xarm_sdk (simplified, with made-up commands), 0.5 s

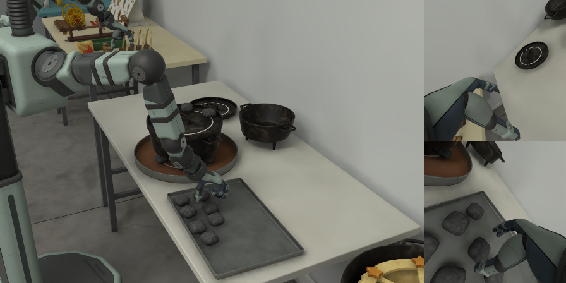R 369 -515 799, 0 0 -100, 97 -25 0, 67, tips 12 -1 104, 20 79 106, 5 80 106, -8 34 55. L 570 322 1051, 1 0 -100, -100 0 -1, 81, tips 12 10 103, 20 -88 105, 5 -90 106, -9 -34 55. Base. Camera -461 -1524 1675, 57 68 -46, 77 -64 0
right.set_servo_cartesian([368.9, -515.4, 798.8, -179.8, 0.2, 75.3])
right.set_gripper_position(712)
right.move_thumb(12.5, -0.5, 104.4)
right.move_index(20.2, 79.4, 105.5)
right.move_middle(5.1, 79.7, 105.6)
right.move_ring(-8.2, 33.7, 55.4)
left.set_servo_cartesian([570.3, 321.9, 1051.3, -179.6, 0.2, -90.1])
left.set_gripper_position(850)
left.move_thumb(12.3, 10.1, 103.2)
left.move_index(20.1, -87.5, 104.9)
left.move_middle(5.4, -89.6, 105.5)
left.move_ring(-8.7, -34.1, 55.4)
base.move(0.0, 0.0, 0.0)

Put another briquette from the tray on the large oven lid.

right.set_servo_cartesian([368.4, -516.9, 764.2, -179.8, 0.1, 76.3])
right.set_gripper_position(467)
right.move_thumb(12.6, 9.3, 104.5)
right.move_index(19.2, 72.0, 105.6)
right.move_middle(5.1, 71.3, 105.6)
right.move_ring(-8.4, 33.4, 54.9)
left.set_servo_cartesian([570.3, 321.4, 1051.5, -179.6, 0.2, -90.1])
left.move_thumb(12.4, 10.2, 103.2)
left.move_index(20.6, -88.7, 104.8)
left.move_middle(5.3, -89.2, 105.4)
left.move_ring(-8.7, -34.1, 55.0)
